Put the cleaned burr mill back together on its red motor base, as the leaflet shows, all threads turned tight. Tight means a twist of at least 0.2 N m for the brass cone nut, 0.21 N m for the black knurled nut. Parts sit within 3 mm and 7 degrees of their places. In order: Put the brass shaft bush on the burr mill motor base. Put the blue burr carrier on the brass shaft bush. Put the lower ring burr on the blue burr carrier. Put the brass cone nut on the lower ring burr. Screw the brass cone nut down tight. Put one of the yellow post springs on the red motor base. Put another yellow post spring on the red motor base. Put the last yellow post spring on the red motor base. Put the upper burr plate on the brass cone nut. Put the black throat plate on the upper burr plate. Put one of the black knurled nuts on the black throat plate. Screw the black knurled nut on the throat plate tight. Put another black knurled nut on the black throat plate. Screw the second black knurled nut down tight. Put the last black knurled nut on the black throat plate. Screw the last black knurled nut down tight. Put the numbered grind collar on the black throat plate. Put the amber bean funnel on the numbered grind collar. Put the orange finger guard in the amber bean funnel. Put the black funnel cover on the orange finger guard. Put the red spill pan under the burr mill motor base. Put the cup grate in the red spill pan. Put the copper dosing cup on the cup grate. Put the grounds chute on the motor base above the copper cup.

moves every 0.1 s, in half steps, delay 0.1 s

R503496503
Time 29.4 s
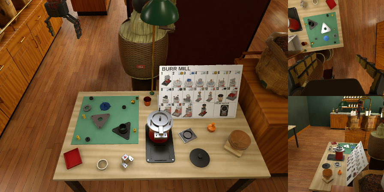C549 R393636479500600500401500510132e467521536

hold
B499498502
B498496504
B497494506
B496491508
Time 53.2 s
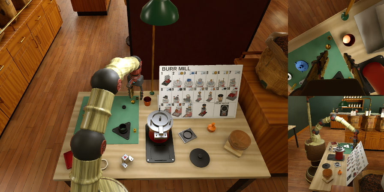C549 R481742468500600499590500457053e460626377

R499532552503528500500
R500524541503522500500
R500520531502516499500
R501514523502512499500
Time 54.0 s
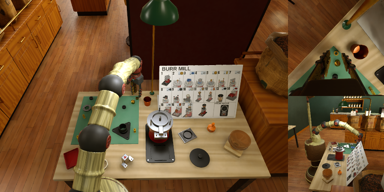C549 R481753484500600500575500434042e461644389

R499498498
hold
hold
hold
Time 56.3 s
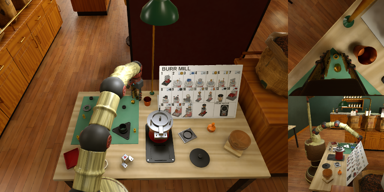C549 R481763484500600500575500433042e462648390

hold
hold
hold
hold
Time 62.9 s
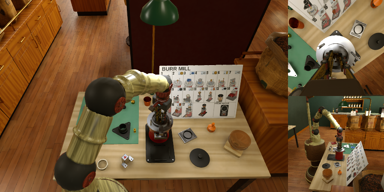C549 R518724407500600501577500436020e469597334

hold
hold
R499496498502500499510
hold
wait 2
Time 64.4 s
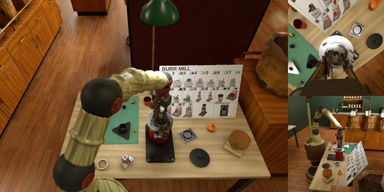C549 R517716408501600501577500437030e467595332

R456460525500492500500
R435488538500488500500
R420508547500484500500
R412522551500482500500
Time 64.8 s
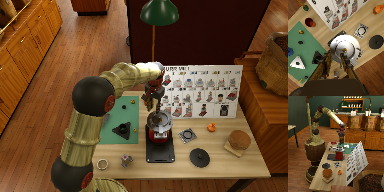C549 R506710415501600501582500442033e463593331

R412528551500482500500
R414534550501484502500
R414538550501484502500
R414540550501484502500
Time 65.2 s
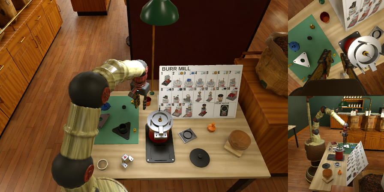C549 R488717426501600500588499453033e458596339

R416544548501484502500
R416544548501484502500
R416544548501482502500
R416544548501482502500
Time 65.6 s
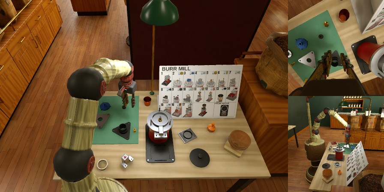C549 R470727438501600500593499464033e453601349

R416544548501484502500
R417544550501484502500
R417544550501484502500
R417544550501484502500
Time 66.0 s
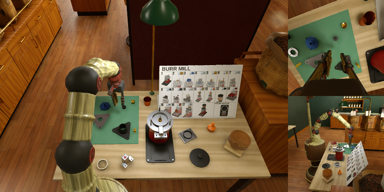C549 R454735447501600499597499474033e446609360

R417542547504484502500
R421540546504484502500
R429536543501486502500
R441530535501488502500
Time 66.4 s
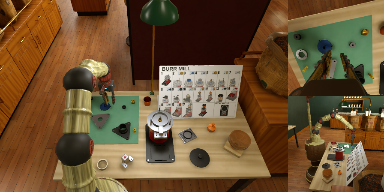C549 R435746459500600499599499487033e439618370

R453524528503490500500
R466514518503492500500
R476508512
R485504507501498502500
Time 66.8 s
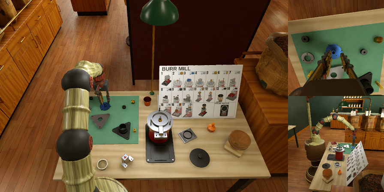C549 R425751465501600500600499494033e433625376

R491502502501498502500
R496500501
hold
hold
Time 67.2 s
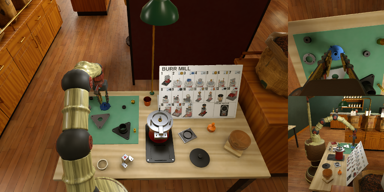C549 R424752466500600500600500495033e432627378

hold
R498506494
R498518491500498500500
R498528491
R499530496
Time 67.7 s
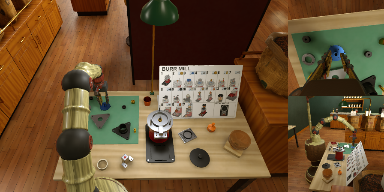C549 R423755466500600500600500495033e432627378

R497524497
R499516498
R500508497
R500504497
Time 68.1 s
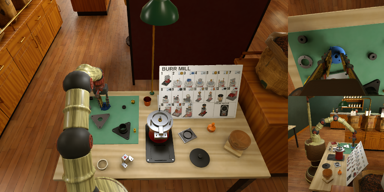C549 R423761466500600500600500495033e432630380

R500500497
hold
R500498497500500500477
hold
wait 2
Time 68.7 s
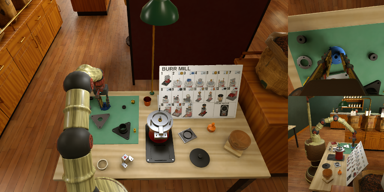C549 R423762466500600500600500496033e432631380

hold
hold
hold
hold
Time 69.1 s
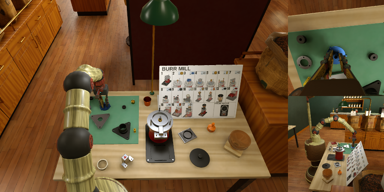C549 R423762465500600500600500496021e432631380

hold
hold
R502480496
R508462491500498500500
R526446481500494500500
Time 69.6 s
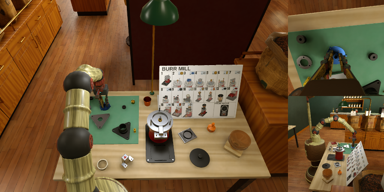C549 R424761465500600500600500495020e432631380

R549440468500492500500
R567438458500490500500
R579438451500486500500
R582442446499484498500
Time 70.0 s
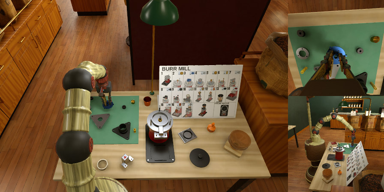C549 R431751461500600500600500500020e437621372

R583440447499486498500
R583440447499486498500
R583440447499484498500
R583440447499484498500
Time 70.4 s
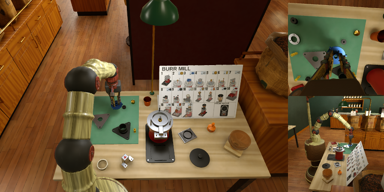C549 R451738449500600501599500512020e445610361

R583438447499486498500
R585438446499486498500
R585438446499486498500
R585440449499484498500
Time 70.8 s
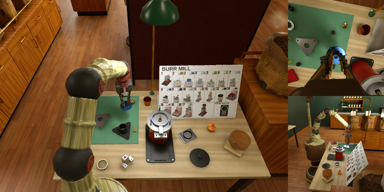C549 R468726438500600501597500523020e452601349

R583440447497484497500
R583440447497486497500
R585438446499486498500
R585440446499484498500
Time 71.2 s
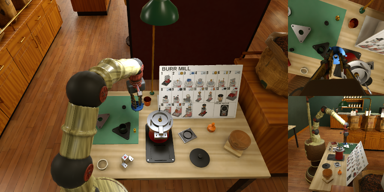C549 R486714427500600501594499534020e457596338

R586444448499484498500
R585462449499486498500
R580484450499486498500
R568506457499488498500
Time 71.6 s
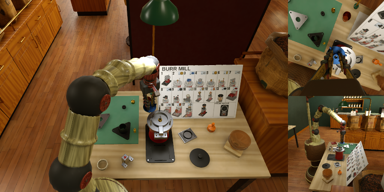C549 R504703416500600501590499544020e461592330

R553520467499490498500
R535526477
R519522485
R508514491502498499500
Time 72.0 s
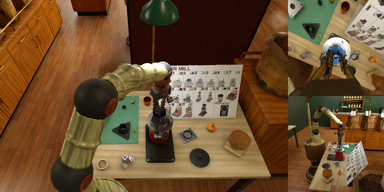C549 R516707409500600501587500550020e465593329

R503508495
R502502496
hold
hold
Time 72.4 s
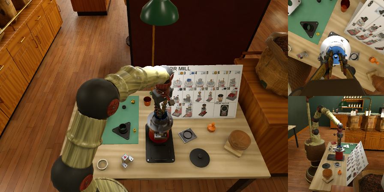C549 R518710408501600501586499551020e466594329

hold
R497496497
R496500495
R495502497498500501500
R497504497
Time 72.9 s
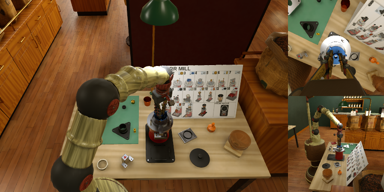C549 R517711408501600501586499551020e466594329

R499506498
R500508497
R500506497
R499506496
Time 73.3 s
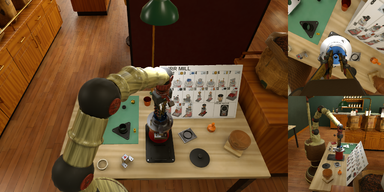C549 R517713408500600500586500551020e466594330

R497506497
R497506497
R499506498
R500508497
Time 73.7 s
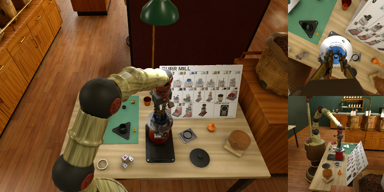C549 R517715408500600500586500551020e467595331

R500508497
R499506496
R497506497
R497506497
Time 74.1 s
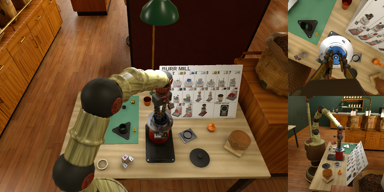C549 R517717408500600500586500551020e467596332

R499506498
R499506498
R499506498
R497508497
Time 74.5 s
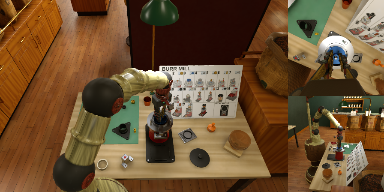C549 R517719408500600500586500551020e468596333

R497506497
hold
hold
R499496498
hold
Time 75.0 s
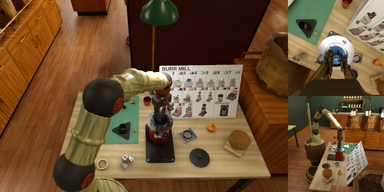C549 R517720408500600500586500551020e468597333

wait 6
R500496497500500500510
hold
hold
hold
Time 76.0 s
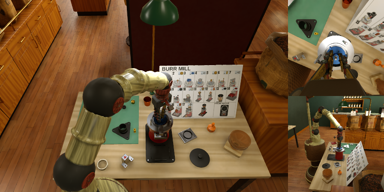C549 R517720408500600500586500551020e468597333

hold
hold
R497498497
hold
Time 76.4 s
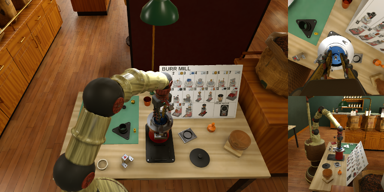C549 R517720408500600500586500551030e468597333

hold
R497496497
R497482497
R499464498502500499500
R491440502502502499500
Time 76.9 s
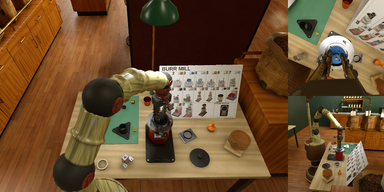C549 R517719408500600500586500551030e468596333

R481426505500506500540
R465434513500510500540
R448458519500514500540
R428486528500520500540
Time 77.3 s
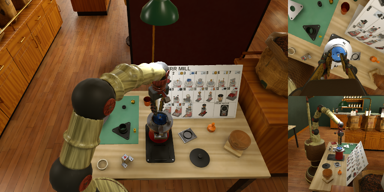C549 R512706410501600501589499546030e463593328

R413506535500524500540
R404526537498526501540
R404536537501526502537
R405540536501526502500
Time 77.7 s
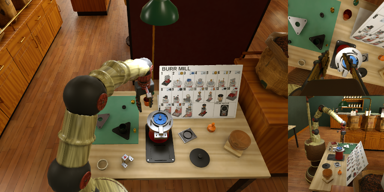C549 R493709418501600500595499530054e458592331

R405538536501526502500
R404538537501526502500
R404540537501526502500
R404540537501526502500
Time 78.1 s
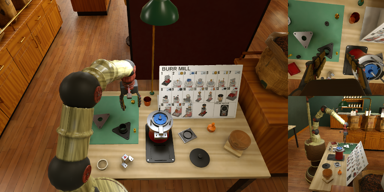C549 R473718427501600499599499511078e452595338

R405540536501526502500
R404540537501526502500
R404540537503528503500
R404540537503528503500
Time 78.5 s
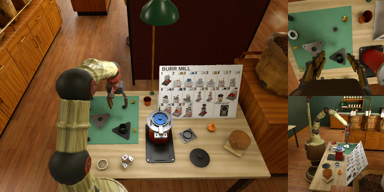C549 R453727435501600499600499491078e446600347

R405540539503526500500
R405540539501526502500
R404540537501526502500
R404540537501526502500
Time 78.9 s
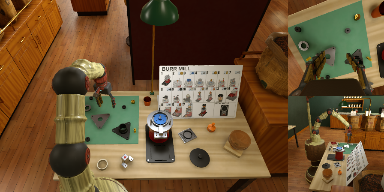C549 R432736444501600499596499471078e438607357

R404540537503526500500
R405540539504526502500
R407540537503524503500
R414536534501524502500
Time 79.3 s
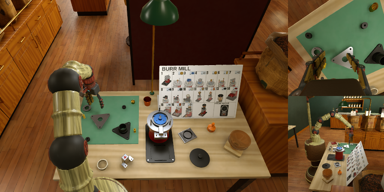C549 R412745452501600499588499453078e428615366

R424532531501522502500
R436524526503518503500
R451520519503514503500
R465512513503510500500
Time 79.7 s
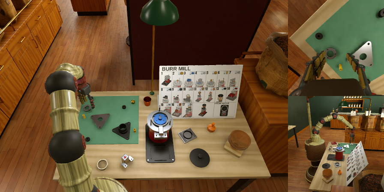C549 R398751458501600499581499442078e420625373

R476508509501506502500
R485502507501504502500
R491502502
hold
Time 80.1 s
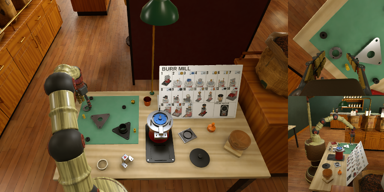C549 R392754461500600499578499437078e417628376

hold
R502496499
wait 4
R502498499
hold
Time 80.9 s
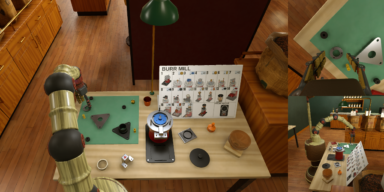C549 R391754461500600500578500437078e416629376

hold
hold
R500510497500502500500
R502524496
R502532496
